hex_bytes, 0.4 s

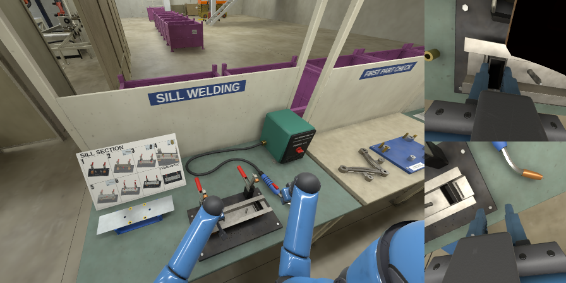R 338 689 386, 9 96 26, 99 -11 9, 32. L -8 786 332, -5 98 17, 95 -1 32, 23. Base. Camera 887, 0 66 75, 100 0 0

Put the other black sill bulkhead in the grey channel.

800800800800800800A827E7803878800800800E03800800800
